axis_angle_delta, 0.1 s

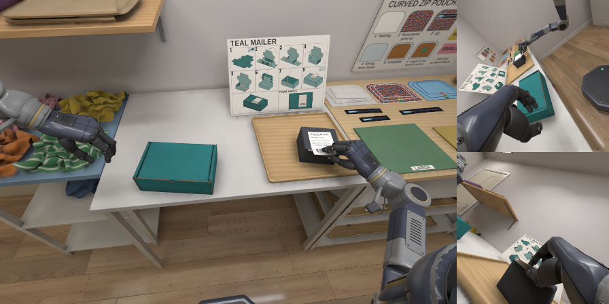R 515 -372 910, 73 46 -50, 42 26 87, 0, tips 17 41 123, 18 52 125, 6 45 62, -10 43 56, -22 41 51. L 493 279 996, 1 -7 -100, -4 100 -7, 28, tips 15 -25 124, 23 -68 126, 6 -68 126, -10 -40 66, -21 -39 60. Base. Head -7 49. Camera 111 -9 1411, 65 -8 -75, -12 -99 0

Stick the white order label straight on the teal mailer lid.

right position: 0.3 0.0 1.2; rotation: -0.79 -0.01 -0.62 0.2; thumb: -0.1 1.8 -0.8; index: 0.3 -1.9 -0.9; middle: 0.0 0.0 0.0; ring: 0.0 0.1 0.0; little: 0.0 0.0 0.0
left position: 0.0 0.0 0.0; rotation: -0.25 -0.97 0.01 0.1; gripper: 2.8; thumb: 0.0 0.0 0.0; index: 0.0 0.0 0.0; middle: 0.0 0.0 0.0; ring: 0.0 0.0 0.0; little: 0.1 0.0 0.0
base: 0.0 0.0 0.0
head: 0.1 -0.1
